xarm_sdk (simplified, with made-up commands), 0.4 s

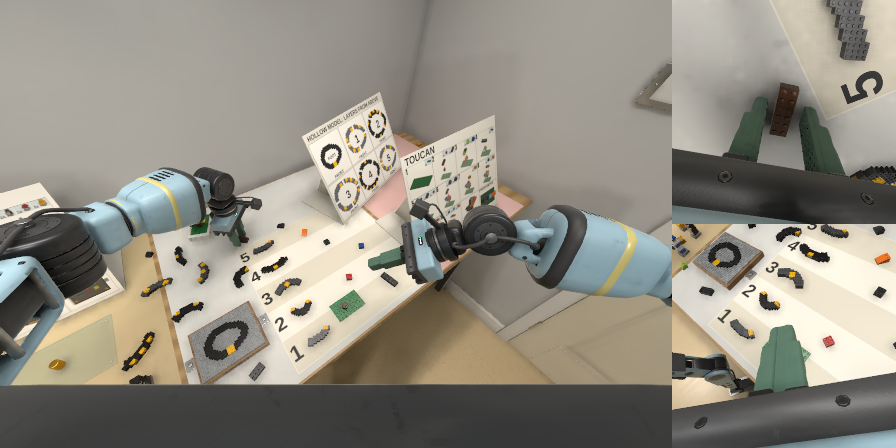R 416 -81 170, 7 79 -61, 100 -10 0, 0. L 608 299 16, -1 1 -100, -100 10 1, 31. Base. Head 0 48. Camera 150 0 588, 67 0 -74, 0 -100 0
right.set_servo_cartesian([416.0, -81.5, 169.9, -179.7, -52.5, 84.3])
right.set_gripper_position(0)
left.set_servo_cartesian([608.2, 298.5, 15.9, 179.6, 0.3, -95.5])
left.set_gripper_position(239)
base.move(0.0, 0.0, 0.0)
head.move(0.0, 48.0)

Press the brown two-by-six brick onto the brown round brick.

right.set_servo_cartesian([415.9, -81.5, 169.5, -179.6, -52.5, 84.2])
left.set_servo_cartesian([608.1, 298.5, 15.6, 179.6, 0.3, -95.5])
left.set_gripper_position(0)
